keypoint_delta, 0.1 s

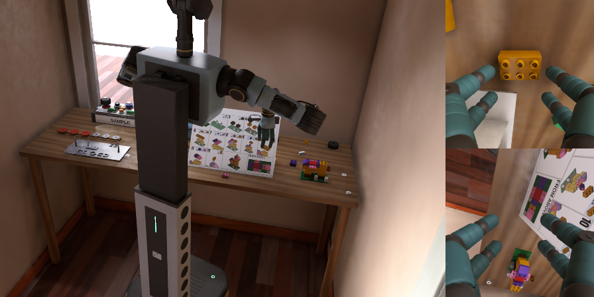R 233 902 1621, 0 100 0, -12 0 99, 47, tips 18 -31 131, 19 31 131, -19 31 131, -19 -31 131. L -124 1072 1904, 15 99 -2, 11 1 99, 57, tips 18 37 131, 19 -36 131, -19 -36 131, -19 36 131. Base. Camera 1904, 2 50 86, 100 -5 0

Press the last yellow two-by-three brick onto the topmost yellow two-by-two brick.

R500500500499500504501500495i500500500m500500500r500500500 L500508500501499504500499495t500500500i500499500m500499500r500501500 B500500500
